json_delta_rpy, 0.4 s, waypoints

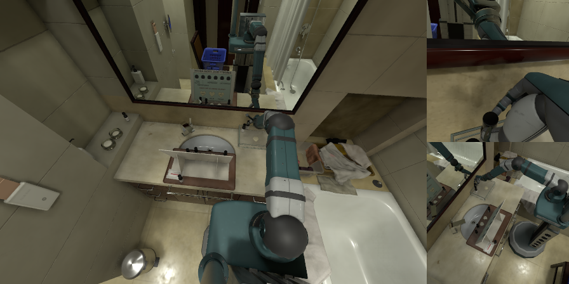R 813 10 933, 33 43 -84, 79 -61 0, 11, tips 15 27 124, 15 63 125, 7 44 72. Base. Head 8 55. Camera 11 183 1755, 57 8 -82, 14 -99 0

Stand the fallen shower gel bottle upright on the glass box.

{"arm": {"position": {"x": 9.1, "y": 1.2, "z": -4.0}, "rotation": {"roll": -2.3, "pitch": 1.6, "yaw": 2.5}, "grip": 0.09, "thumb": {"thumb_x": 0.1, "thumb_y": 1.7, "thumb_z": -0.3}, "index": {"index_x": 0.1, "index_y": -1.3, "index_z": 0.1}, "middle": {"middle_x": -0.1, "middle_y": -0.1, "middle_z": -0.2}}, "head": {"pan": 0.0, "tilt": -0.1}}
